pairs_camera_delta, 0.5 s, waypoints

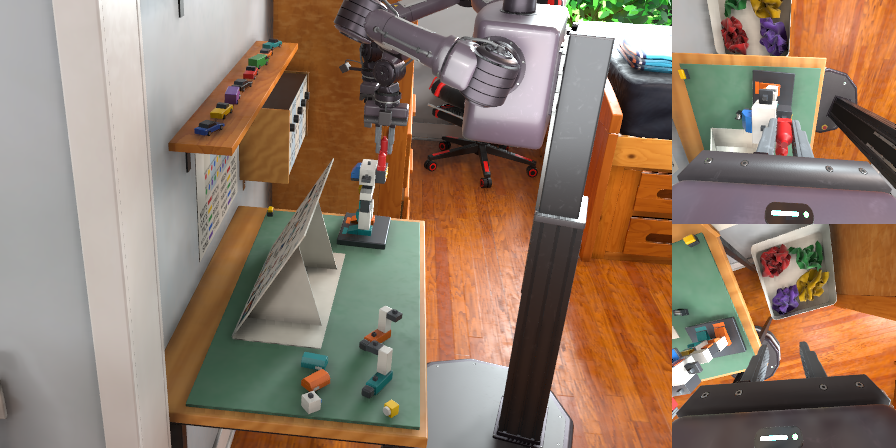R 100 -300 2191, -4 89 45, 28 -42 86, 44. L 126 -198 1985, -4 90 44, 99 10 -12, 19. Base. Camera 954, 4 -89 -45

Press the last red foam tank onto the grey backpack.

R: position x=+1 y=+0 z=+0 | L: position x=+0 y=+7 z=+3 rotation rx=+0.2 ry=-0.2 rz=+0.2 grip=-6 | base forward=+0 left=+0 turn_left=+0.0
